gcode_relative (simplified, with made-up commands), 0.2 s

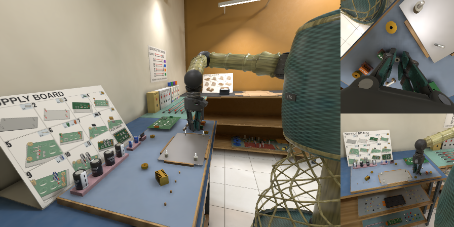R 567 -112 40, 0 0 -100, 94 34 0, 16. Base. Camera 627 648 300, 7 -97 -24, -100 -6 -5

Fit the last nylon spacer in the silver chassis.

G91 G1 X0.1 Y-0.3 Z-0.1 A0.0 B0.0 C0.0 S0.5
